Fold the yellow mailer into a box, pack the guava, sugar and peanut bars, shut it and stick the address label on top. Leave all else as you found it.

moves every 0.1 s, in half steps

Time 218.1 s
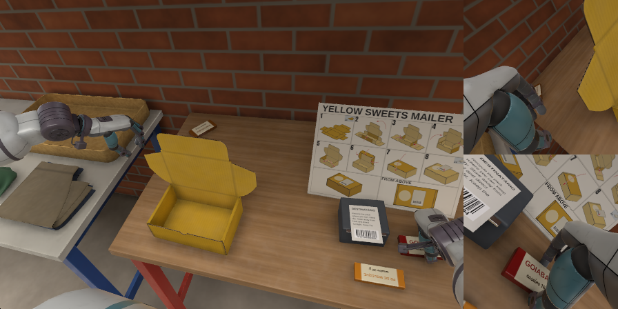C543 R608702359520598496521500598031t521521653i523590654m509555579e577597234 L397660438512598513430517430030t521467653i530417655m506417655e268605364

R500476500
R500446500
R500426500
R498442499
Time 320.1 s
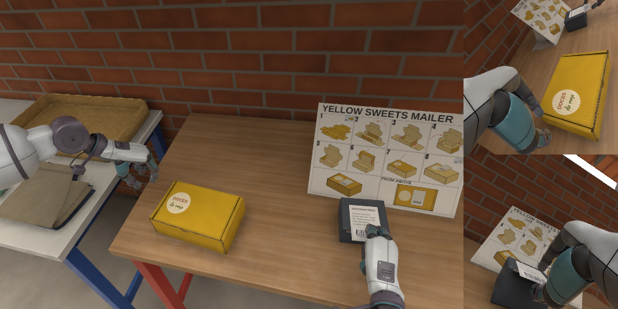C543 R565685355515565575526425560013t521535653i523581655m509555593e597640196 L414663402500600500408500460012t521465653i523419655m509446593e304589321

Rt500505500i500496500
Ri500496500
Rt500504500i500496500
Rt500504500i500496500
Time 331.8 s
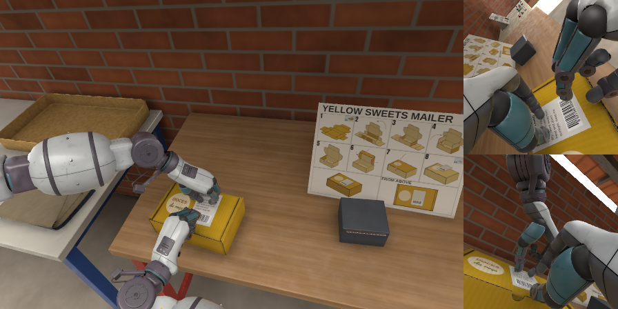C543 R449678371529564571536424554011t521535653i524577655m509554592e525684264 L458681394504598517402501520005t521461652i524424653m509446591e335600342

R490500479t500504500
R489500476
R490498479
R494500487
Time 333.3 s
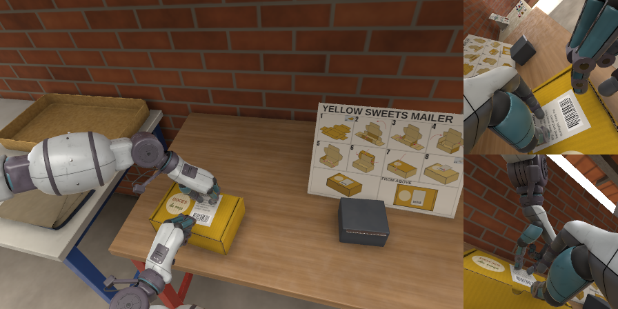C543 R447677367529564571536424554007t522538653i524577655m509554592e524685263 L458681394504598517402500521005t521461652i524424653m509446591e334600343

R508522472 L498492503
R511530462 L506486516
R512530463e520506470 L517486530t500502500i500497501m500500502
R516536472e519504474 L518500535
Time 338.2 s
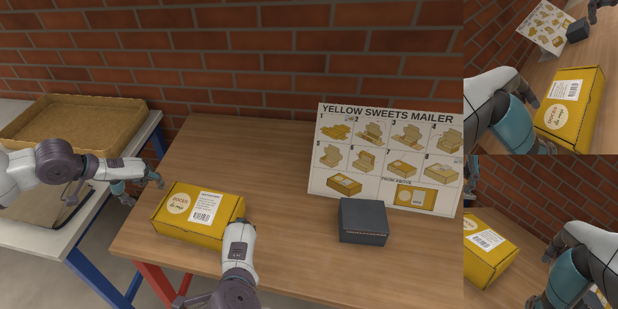C543 R489663343506592540515460590046t521513653i522603655m509554593e578659240 L417659388508599513412513454046t521487653i521397655m509446593e294589310

R556470494484490502500e555440474 L423484517497464491500
Re523476491 L420484517495464492500
R501498503 L419482519497464493500
R498502503500500500500 L424488518497466493500
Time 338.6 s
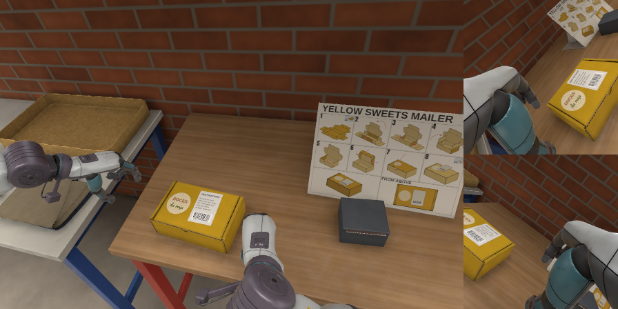C543 R496659341504594534511466593046t521513653i522603655m509554593e585650237 L401655391511599513428517433046t521487653i521397655m509446593e286589298

L452492512498478496500
hold
hold
hold
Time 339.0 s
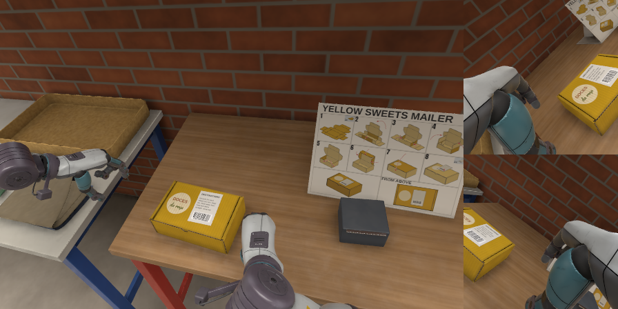C543 R496659342504594534510466593046t521513653i522603655m509554593e585650237 L395654393512598513435517426046t521487653i521397655m509446593e284589294

hold
hold
R499500497 L498498499
R498498496 L499498497
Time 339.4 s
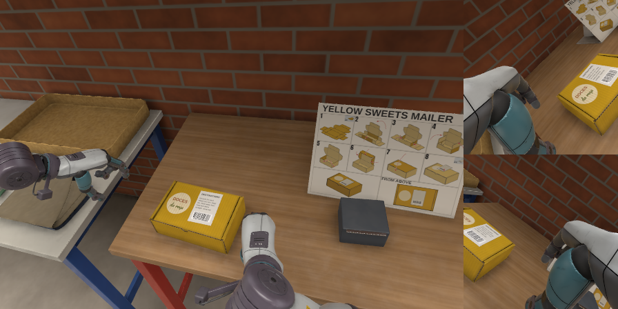C543 R496659342504594534510466593046t521513653i522603655m509554593e585651237 L394654393512598513435517426046t521487653i521397655m509446593e284589294

R499498497 L499498497
hold
hold
hold
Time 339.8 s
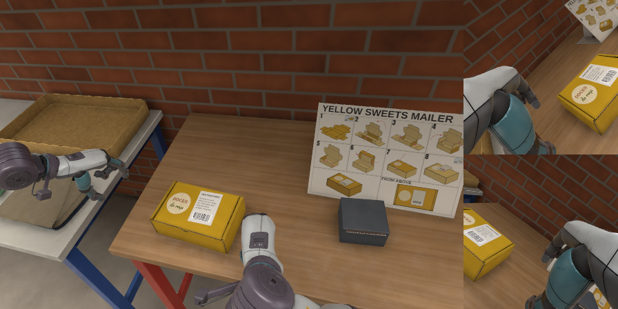C543 R496659341504594534510466593046t521513653i522603655m509554593e585651237 L394654392512598513435517426046t521487653i521397655m509446593e284588294

hold
hold
hold
hold
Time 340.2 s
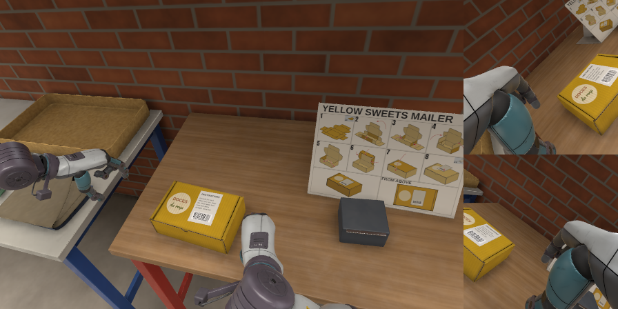C543 R496659341504594534510466593046t521513653i522603655m509554593e585651237 L394654393511598513435517426046t521487653i521397655m509446593e284588294

hold
hold
hold
hold
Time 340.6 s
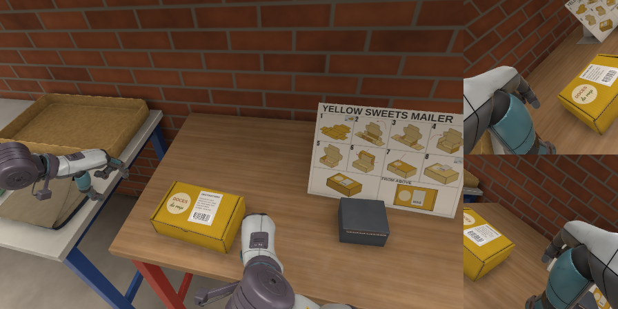C543 R496659341504594534510466593046t521513653i522603655m509554593e585651237 L394654393511598513435517426046t521487653i521397655m509446593e284588294

done
